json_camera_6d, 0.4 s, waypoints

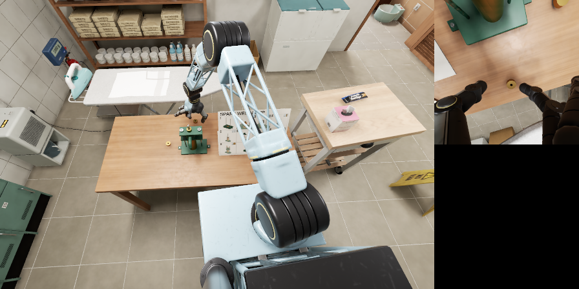R -146 -176 1226, -6 47 88, -95 -30 10, 67, tips 0 -53 176, 30 125 157, 0 37 178, -30 122 160. Base. Camera 1882, 0 -49 -87
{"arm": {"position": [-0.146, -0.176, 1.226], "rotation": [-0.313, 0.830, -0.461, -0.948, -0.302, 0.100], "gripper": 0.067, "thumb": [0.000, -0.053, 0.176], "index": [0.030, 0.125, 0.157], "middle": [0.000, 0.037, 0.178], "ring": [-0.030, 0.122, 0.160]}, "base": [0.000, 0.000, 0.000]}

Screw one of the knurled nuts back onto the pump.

{"arm": {"position": [-0.155, -0.190, 1.275], "rotation": [-0.140, 0.865, -0.482, -0.989, -0.143, 0.032], "gripper": 0.046, "thumb": [0.000, -0.036, 0.176], "index": [0.030, 0.124, 0.157], "middle": [0.000, 0.031, 0.178], "ring": [-0.030, 0.125, 0.157]}, "base": [0.000, 0.000, 0.000]}
